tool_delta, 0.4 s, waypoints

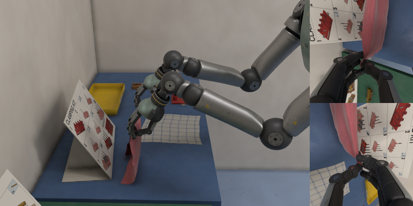R -70 626 1290, -57 82 2, -82 -57 5, 0, tips 0 -6 143, 23 -3 144, 0 10 149, -23 2 144. L -83 625 1065, -57 82 5, 82 57 -7, 0, tips 0 7 145, 23 1 145, 0 -9 149, -23 5 143. Base. Camera 1699, -1 43 90, 100 2 0

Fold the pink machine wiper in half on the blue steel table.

R500422514518500500500t500507497i500500500m500487495r500501500 L500578513481501499500t500487494i500503499m500514494r500500500 B500500500
